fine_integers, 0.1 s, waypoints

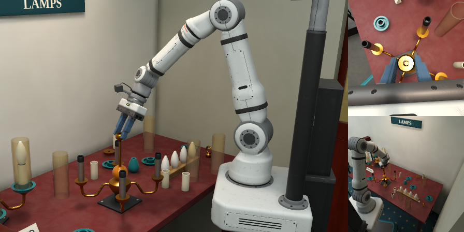R 526 -4 275, 32 39 -86, 77 -64 0, 33. Camera 92 1384 809, 16 -94 -30, -98 -18 4
52577,-426,27501,-25699,-11957,-6910,3291

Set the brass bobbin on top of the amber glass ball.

52585,-416,25492,-25703,-12088,-6871,2900
